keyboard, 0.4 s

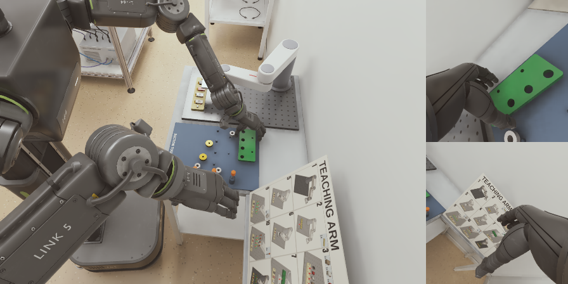R -6 452 187, 0 100 0, 100 0 5, 81, tips 13 -10 103, 18 89 104, 3 90 105, -11 90 102, -24 88 86. L 144 775 565, -1 100 1, -99 -1 12, 70, tips 12 2 105, 18 -81 105, 3 -81 105, -11 -81 102, -24 -82 89. Base. Camera 807, 2 82 57, 100 -2 0

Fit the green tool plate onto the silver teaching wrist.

L> f3 q1 x31 thumb 0 -11 0 index 0 11 0 middle 0 11 0 ring 0 12 0 little 1 12 2
